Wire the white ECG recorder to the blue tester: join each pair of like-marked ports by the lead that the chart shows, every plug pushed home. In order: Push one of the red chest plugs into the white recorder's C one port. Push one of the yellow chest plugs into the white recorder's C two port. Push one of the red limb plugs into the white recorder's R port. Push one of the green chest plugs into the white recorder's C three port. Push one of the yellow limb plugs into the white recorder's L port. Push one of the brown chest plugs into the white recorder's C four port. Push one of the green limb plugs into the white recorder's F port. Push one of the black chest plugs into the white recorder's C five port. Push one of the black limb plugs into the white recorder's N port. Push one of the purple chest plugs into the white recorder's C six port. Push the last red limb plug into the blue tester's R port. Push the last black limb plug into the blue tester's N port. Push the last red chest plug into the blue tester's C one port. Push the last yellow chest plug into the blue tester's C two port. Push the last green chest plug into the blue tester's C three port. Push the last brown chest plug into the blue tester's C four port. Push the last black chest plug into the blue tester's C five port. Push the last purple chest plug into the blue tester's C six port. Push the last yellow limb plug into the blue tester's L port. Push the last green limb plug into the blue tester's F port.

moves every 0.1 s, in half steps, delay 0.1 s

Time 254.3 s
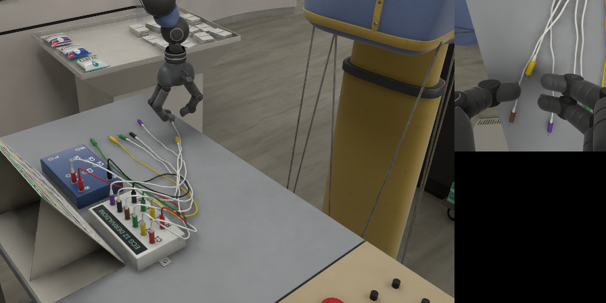C533 R472688590500600500413500451022t500477659i515522660m485521660e437569686

hold
hold
hold
R502500498
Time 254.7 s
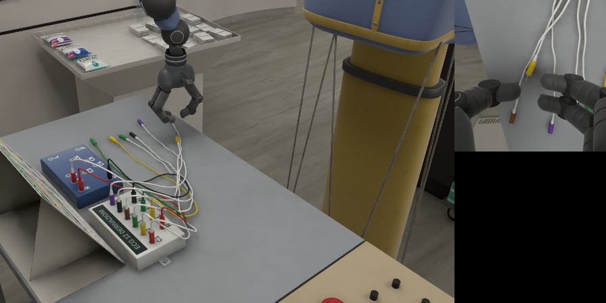C533 R472688590500600500413500451022t500477659i515522660m485521660e437569685

R505520492
R508544485
R508564479e498530476
R508570477e499532474
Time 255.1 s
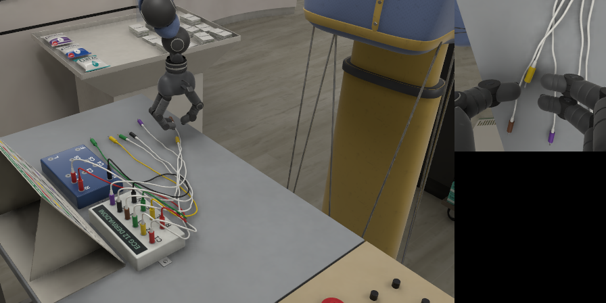C533 R473697588500600501413500451022t500477659i515522660m485521660e437574681

R506560484
R503542492
R494520497
R488506497
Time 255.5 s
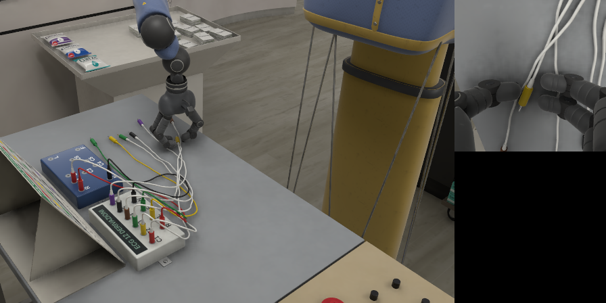C533 R472707585500600501413500451022t500477659i515522660m485521660e437579677

R490504499498500500500
R496510500
hold
R500504498
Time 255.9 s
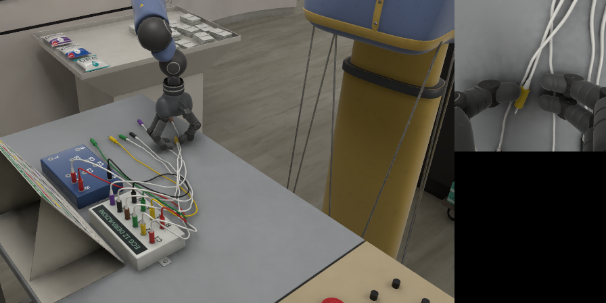C533 R471708585500600500413500451022t500477657i515522660m485521660e437579678

Rt500500502
Rm500501500
Ri500500501
Rt500500503
